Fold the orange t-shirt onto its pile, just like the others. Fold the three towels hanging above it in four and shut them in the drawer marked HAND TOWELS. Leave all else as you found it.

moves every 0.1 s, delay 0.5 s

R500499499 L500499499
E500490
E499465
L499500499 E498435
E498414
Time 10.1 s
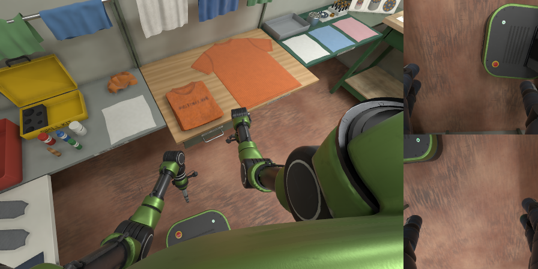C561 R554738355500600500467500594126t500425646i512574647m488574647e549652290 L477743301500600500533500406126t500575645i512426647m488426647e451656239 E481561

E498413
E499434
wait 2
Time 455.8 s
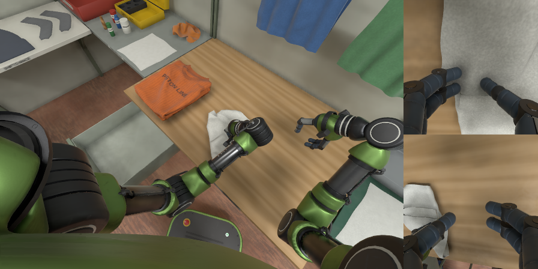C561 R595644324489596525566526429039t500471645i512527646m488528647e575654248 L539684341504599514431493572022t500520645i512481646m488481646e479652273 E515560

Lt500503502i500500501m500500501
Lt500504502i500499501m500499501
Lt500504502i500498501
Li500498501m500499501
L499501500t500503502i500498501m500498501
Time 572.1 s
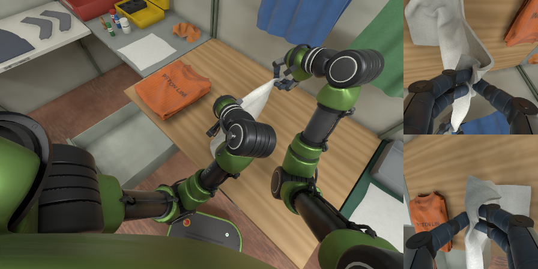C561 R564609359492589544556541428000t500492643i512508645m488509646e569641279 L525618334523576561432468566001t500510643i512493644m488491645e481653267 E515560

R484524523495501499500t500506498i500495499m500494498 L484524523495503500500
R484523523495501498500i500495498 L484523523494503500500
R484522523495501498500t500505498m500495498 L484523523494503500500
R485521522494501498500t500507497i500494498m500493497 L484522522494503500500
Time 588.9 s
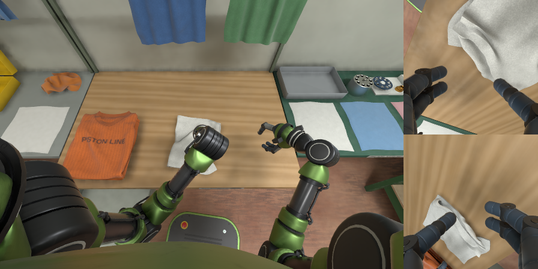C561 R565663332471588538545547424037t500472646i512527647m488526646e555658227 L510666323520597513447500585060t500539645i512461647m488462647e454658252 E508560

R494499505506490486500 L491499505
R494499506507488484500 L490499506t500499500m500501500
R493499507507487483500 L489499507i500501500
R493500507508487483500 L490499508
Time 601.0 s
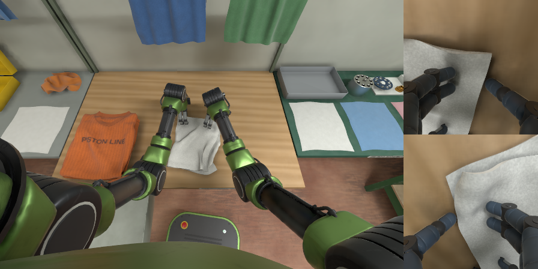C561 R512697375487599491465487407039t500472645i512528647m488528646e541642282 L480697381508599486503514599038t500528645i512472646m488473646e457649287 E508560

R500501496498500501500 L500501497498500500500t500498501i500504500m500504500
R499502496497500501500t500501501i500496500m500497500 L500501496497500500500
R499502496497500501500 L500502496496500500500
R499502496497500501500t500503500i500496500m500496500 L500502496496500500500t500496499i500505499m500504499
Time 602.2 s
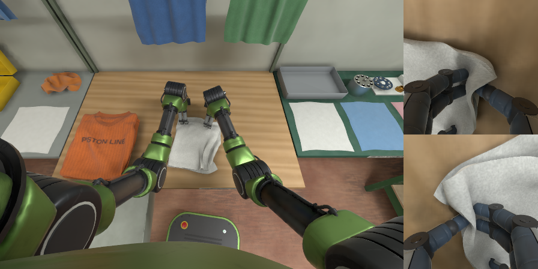C561 R511697372483597482465477409003t500491642i512511644m488511644e541641284 L480697377507597476503523597001t500508642i512489645m488490644e458648289 E508560

L500502496
hold
L500501497
L500501498499500501500m500510496
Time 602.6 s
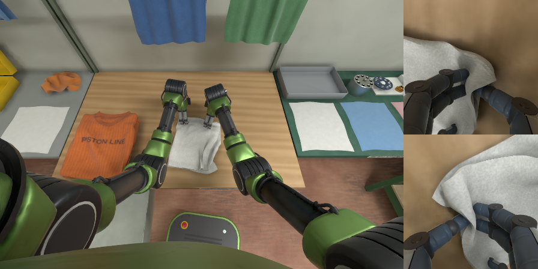C561 R511697371481595477466472410002t500491642i512511645m488510645e541640286 L480697377507595471503529596000t500508641i512490645m488490644e458647292 E508560

hold
R500502498
hold
hold
R500500497 L500500498
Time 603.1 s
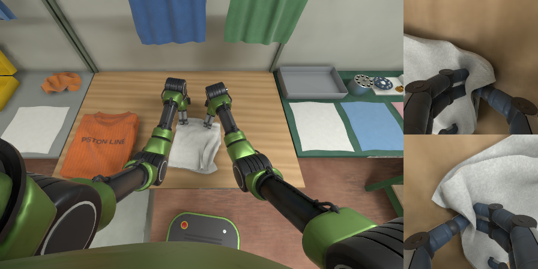C561 R511697371480594472466467412002t500492642i512511645m488510645e541638288 L480697376507594466503534594000t500507641i512489645m488490644e458645293 E508560

R500499497 L500498497501500500500
R500495496501500500500 L500495497502499499500
R500491496502500499500 L500491496503499499500m500510496
R500487495503500499500 L499487496504499500500i500511496
R500483496504500498500 L499484495504500500500t500490495
R501481495504500498500 L500482495504500500500m500510496
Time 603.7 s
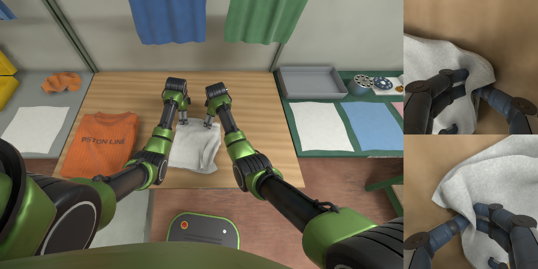C561 R511697371480594472466466412002t500492642i512511645m488510645e541638288 L480697376507594465503535594000t500507642i512489645m488490645e459645294 E508560

R501480495504500498500 L500481495505500500500
R501481495504500499500 L500481495505499500500t500490495
R501481496504500499500 L499482495505499499500
R501484495504500499500 L499483496504499499500i500509496
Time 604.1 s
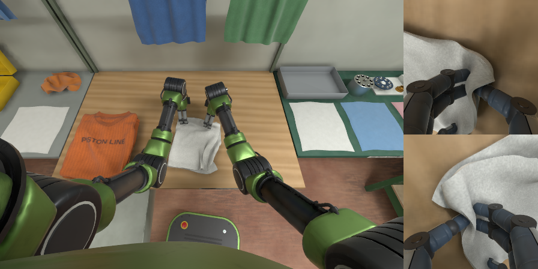C561 R511695370480594473466468412002t500492642i512511645m488510645e541639286 L480695375508594468502532595000t500507641i512491645m488491644e458647291 E508560

R501486496503500499500 L499486496503500500500
R501490497502500499500 L500490497502500500500
R500493498 L500494498
L500497498
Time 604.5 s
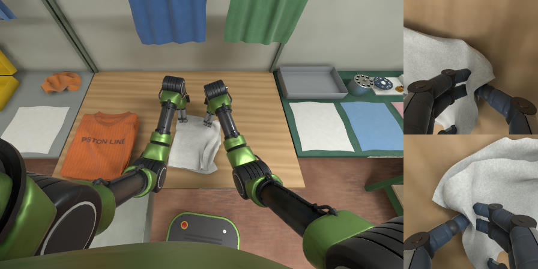C561 R511688368483596479465474410002t500492642i512511645m488510645e541642283 L479688374508596474502526597000t500507641i512492644m488492644e458648288 E508560

R500498499 L500498499
hold
hold
hold
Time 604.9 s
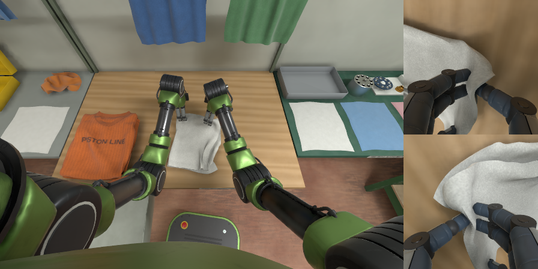C561 R511683368484597483465478409002t500492642i512511645m488510645e542643281 L479683373509597478501522598000t500507641i512492644m488492644e457649286 E508560

R501498498501500500500 L500498498501500500500
R501496496 L500496496
R500493493502500499500 L500493493502500500500
R500490491 L501490491
R500486488502499499500 L501486488503500500500
R501482486503499499500 L501482486503499500500
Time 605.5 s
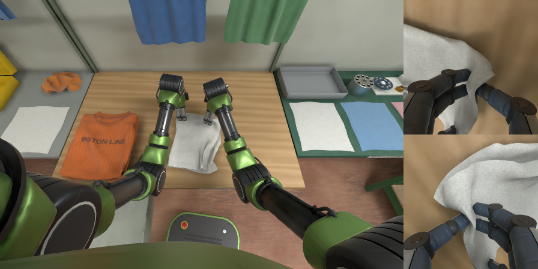C561 R511682367484597483465478409002t500492642i512511645m488510645e541643281 L479682373509597479501521598000t500507641i512492644m488492644e457649286 E508560

R501478483504499498500 L500478483504499500500
R501475480504499498500 L500474482504499500500
R500472480505499498500i500489495 L501472481505500501500
R501470481505499498500 L501470482506500501500
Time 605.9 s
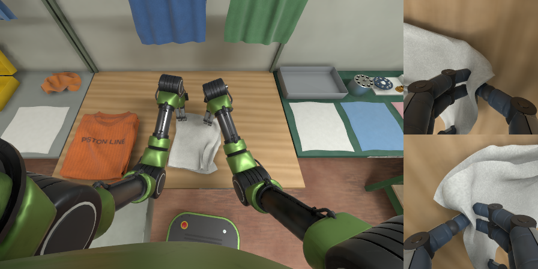C561 R511680365485598485465480408001t500492642i512511645m488510645e542644279 L479680371509598480501519598000t500507641i512492644m488492644e457650284 E508560

R501469483505499498500 L501469482506500500500
R501468484505499498500 L501468483506499500500
R501468486506498498500 L501468485505499500500
R502467489506498498500 L502467487505499501500
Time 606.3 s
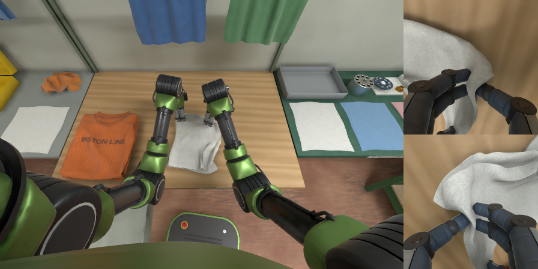C561 R511673361487598489466485407001t500492642i512511645m488510644e542646275 L479673366509598485500515599000t500507641i512492644m488492644e457652280 E508560

R504466491506498498500 L503466488506499500500
R505465493506498498500 L505465489507499500500
R508464493506498498500 L508464490507498500500
R511463493506498497500 L511463490507498501500
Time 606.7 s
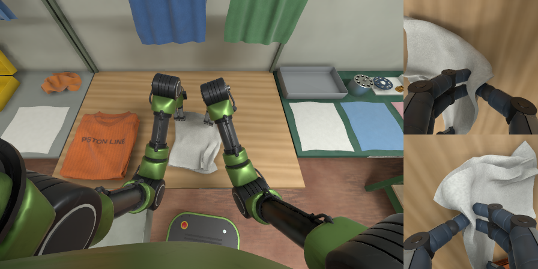C561 R511661354489599496467493406001t500492642i512511645m488509644e541648271 L479661360509599494500506600000t500507641i512492644m488492644e457653277 E508560

R515462494507498497500 L514462490507497501500
R517462495507498498500 L517463491507497500500
R518463495507497498500i500489496 L518463492507497500500
R518465496506497498500 L518464494506497500500
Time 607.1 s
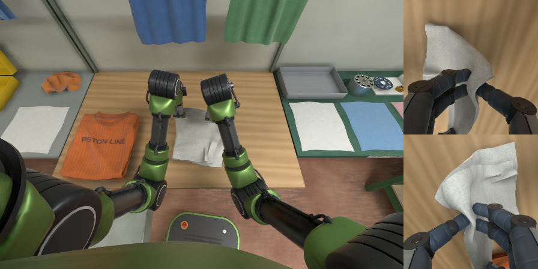C561 R513651352491600503469500405001t500492642i512511645m488509644e540648271 L480651356509600501499500600000t500507641i512493644m488492644e458653277 E508560

R519467497505497498500 L519466496505497501500
R519468499505497498500 L519468498505497501500t500489495
R521469503505497499500t500512495 L521470500505498501500
R522471506504498499500 L522471503505498500500
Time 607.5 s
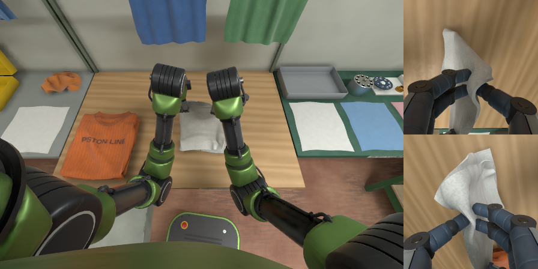C561 R518636350494599512472510405001t500492642i512510645m488509644e540647273 L486636353508599511495489599000t500507642i512493644m488492644e462651280 E508560

R524472509504498499500 L523473506504497500500
R523474511503497499500m500491496 L523475508503497500500m500510496
R522478512503497499500i500489495 L522478509503497500500
R520481512503498499500 L520481509503498500500
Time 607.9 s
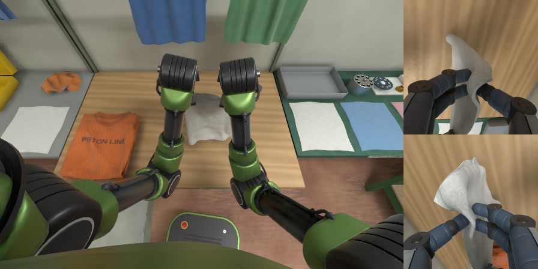C561 R524624350496598519476517404001t500491642i512510645m488509644e540645277 L492624352507598518492482598000t500507642i512493644m488492644e469648286 E508560

R517485510 L517484508502498500500i500509496
R513487508502499500500 L513488506
R510492505 L509491504501499500500
R506494503501499500500 L506495502
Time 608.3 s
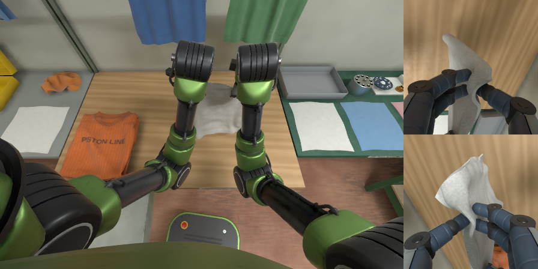C561 R533614354496597523479522405001t500492642i512510645m488509644e542641284 L500615355506597523488478597000t500507642i512493644m488492644e477642292 E508560

hold
R501498500
L499499499
hold
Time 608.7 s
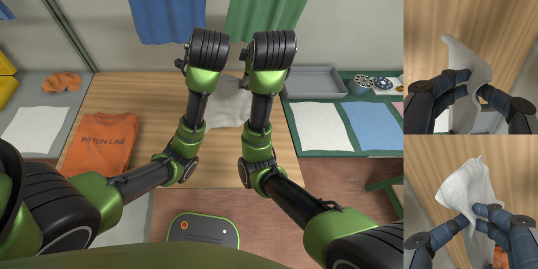C561 R538609357496597525481524405001t500492642i512510645m488509644e545637289 L506610358505597525486476596000t500507642i512493644m488492644e483637295 E508560

hold
hold
hold
hold
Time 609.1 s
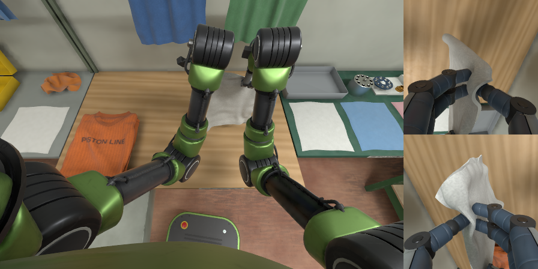C561 R540609358496597526482525405001t500492642i512510645m488509644e546637291 L507609359505597525486476596000t500507642i512493644m488492644e484636296 E508560

hold
hold
hold
hold
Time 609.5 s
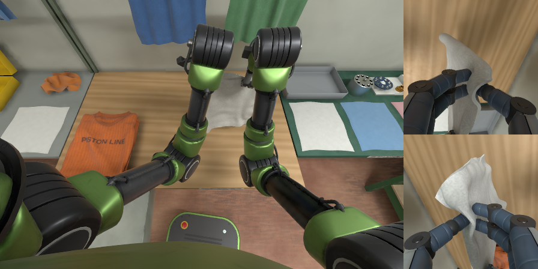C561 R540609358496597526482525405001t500492642i512510645m488509644e546637291 L507609359505597525486476596000t500507642i512493644m488492644e484636296 E508560

hold
hold
hold
hold
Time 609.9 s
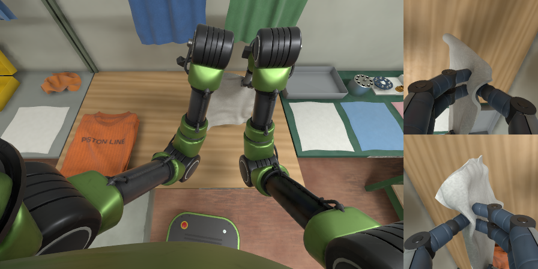C561 R540609358496597526482525405001t500492642i512510645m488509644e546637291 L507609359505597525486476596000t500507642i512493644m488492644e484636296 E508560

hold
hold
hold
hold
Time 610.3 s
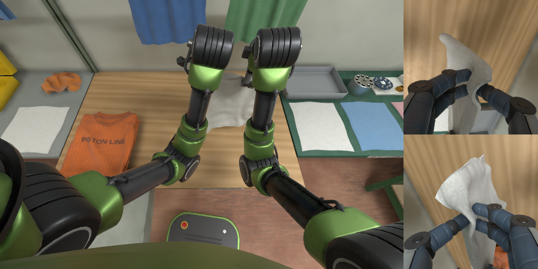C561 R540609358496597526482525405001t500492642i512510645m488509644e546637291 L507609359505597525486476596000t500507642i512493644m488492644e484636296 E508560

hold
hold
hold
hold
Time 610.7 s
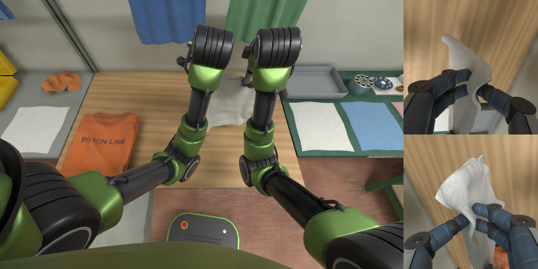C561 R540609358496597526482525405001t500492642i512510645m488509644e546637291 L507609359505597525486476596000t500507642i512493644m488492644e484636296 E508560

hold
hold
hold
hold
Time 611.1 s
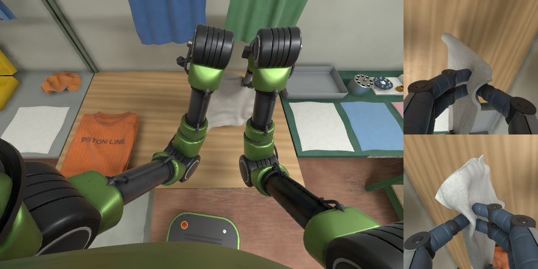C561 R540609358496597526482525405001t500492642i512510645m488509644e546637291 L507609359505597525486476596000t500507642i512493644m488492644e484636296 E508560

hold
hold
hold
hold
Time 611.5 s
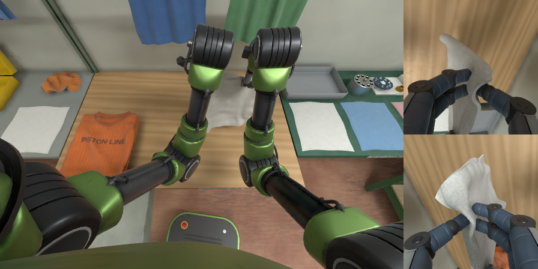C561 R540609358496597526482525405001t500492642i512510645m488509644e546637291 L507609359505597525486476596000t500507642i512493644m488492644e484636296 E508560

hold
hold
hold
B500499504
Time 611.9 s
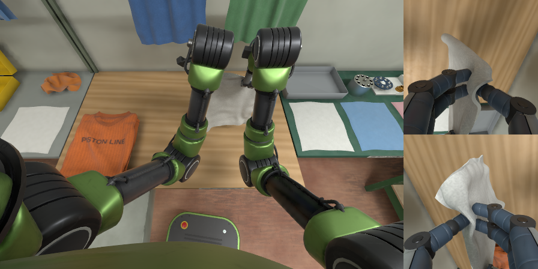C561 R540609358496597526482525405001t500492642i512510645m488509644e546637291 L507609359505597525486476596000t500507642i512493644m488492644e484636296 E508560

B499499510
B498498517
B498497524
B497495531
B497494538
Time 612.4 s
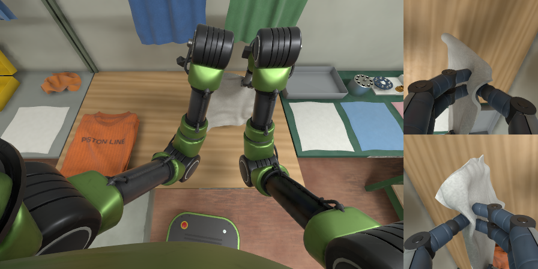C561 R540609358496597526482525405001t500492642i512510645m488509644e546637291 L507609359505597525486476596000t500507642i512493644m488492644e484636296 E508560

B496494544
B496493549
B495492554
B495491560
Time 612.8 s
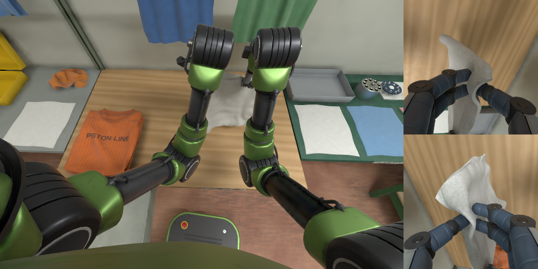C561 R540609358496597526482525405000t500492642i512510645m488509644e546637291 L507609359505597525486476596000t500507642i512493644m488492644e484636296 E508560

B495491565
B495490569
B494489573
Rt500511495 B494489577
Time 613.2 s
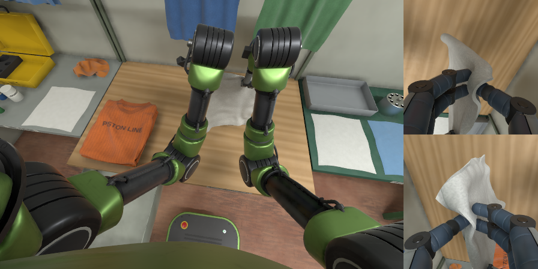C561 R540609358496597526482525405000t500492642i512510645m488509644e546637291 L507609359505597525486476596000t500507642i512493644m488492644e484636296 E508560

B493489579
Ri500489496 B493488581
Rm500490496 B493488583
B494488585
